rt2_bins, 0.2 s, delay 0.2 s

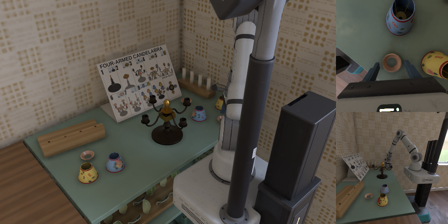R 386 -336 33, 11 13 -99, 76 -65 0, 71. Base. Camera -419 694 928, 64 -53 -56, -64 -77 -1

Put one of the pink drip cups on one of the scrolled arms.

0 128 128 127 128 128 128 129 128 128 128
